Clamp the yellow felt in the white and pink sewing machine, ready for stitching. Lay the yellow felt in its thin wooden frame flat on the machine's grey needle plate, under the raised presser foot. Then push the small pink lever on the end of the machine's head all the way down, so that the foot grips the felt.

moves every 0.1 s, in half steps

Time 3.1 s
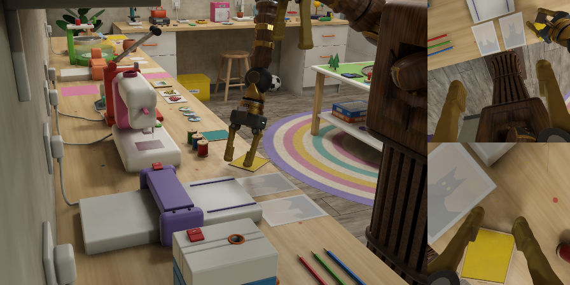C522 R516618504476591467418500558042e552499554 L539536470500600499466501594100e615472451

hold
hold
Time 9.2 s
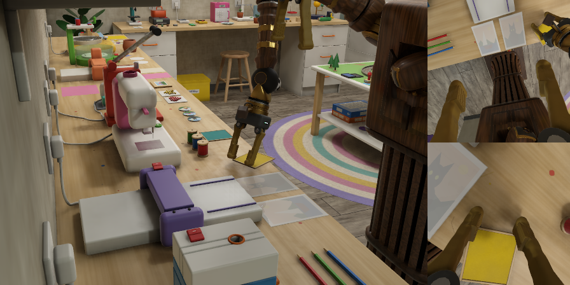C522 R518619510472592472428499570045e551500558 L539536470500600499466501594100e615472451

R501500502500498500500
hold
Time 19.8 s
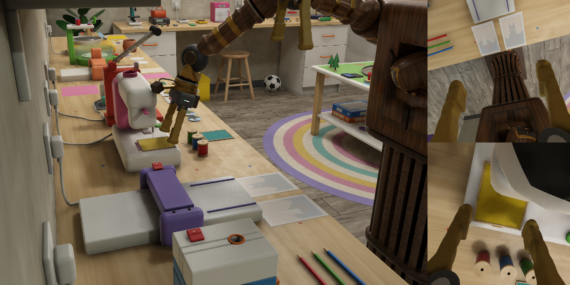C522 R470604521466594490467498594063e554510525 L539536470500600499466501594100e615472451

R535398469524512514462e556476420
R524424470522510510500e537490447
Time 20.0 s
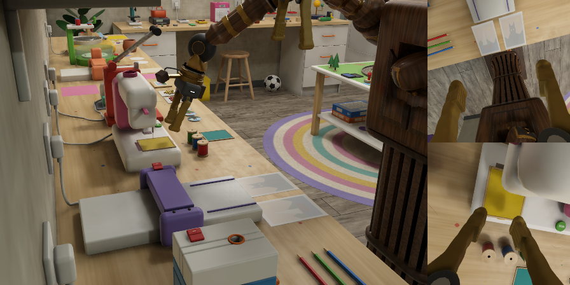C522 R472598519463593495469492595035e560504518 L539536470500600499466501594100e615472451

R515458482513506506500e505500493
Re477508529
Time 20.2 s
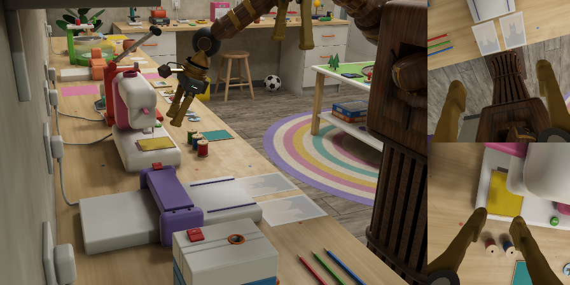C522 R474593516461592502472486595035e563501516 L539536470500600500466500594100e615472451

Re466512542
R503496501e466516545
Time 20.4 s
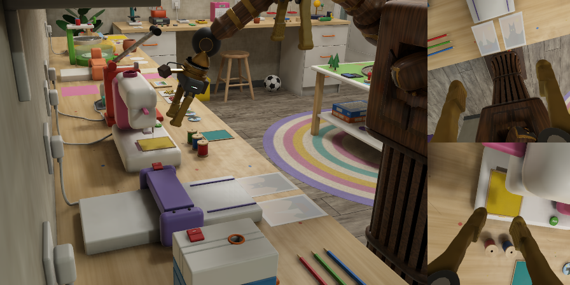C522 R474593517461592502472486595035e562499520 L539536470500600499466501594100e615472451

Re466518545
Re466522545
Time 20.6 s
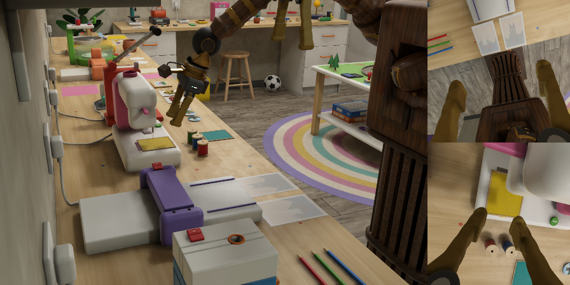C522 R474593516461592502472486595035e561497524 L539536470500600500466500594100e615472451

Re465524543
Re465528543
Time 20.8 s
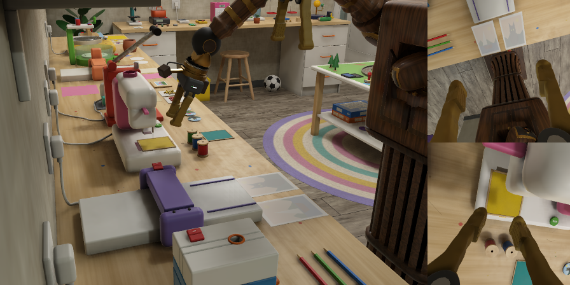C522 R474593516461592502472486595035e560496527 L539536470500600500466500594100e615472451

Re465530543
R504488495501500502472e472528532
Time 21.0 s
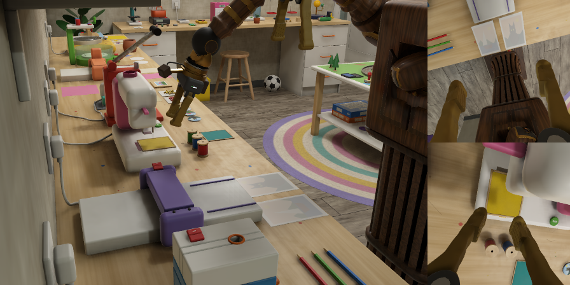C522 R474593516461592502472486595035e559496531 L539536470500600500466500594100e615472451

R503456477511504507500e496520484
R500424456520508514466e514516444
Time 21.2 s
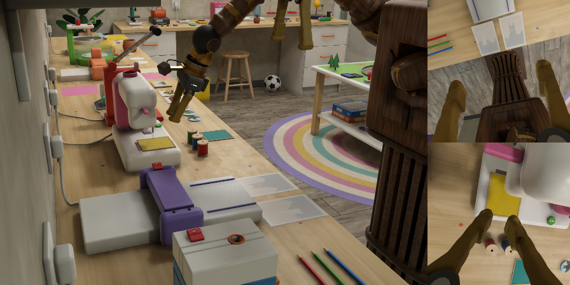C522 R473589515459591505473483595010e559495533 L539536471500600499466501594100e615472451

R487408441523510517500
R469414442521510516500
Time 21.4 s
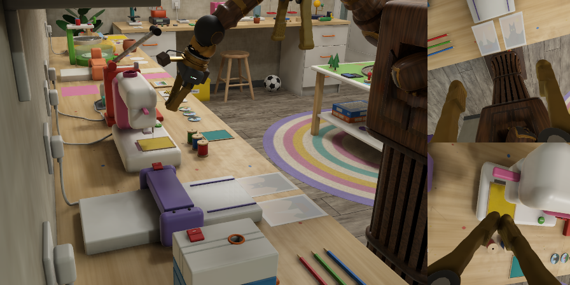C522 R472581509454588513477475594000e563493526 L539536470500600500466500594100e615472451

R447438452513508511500
R435464463508506507500
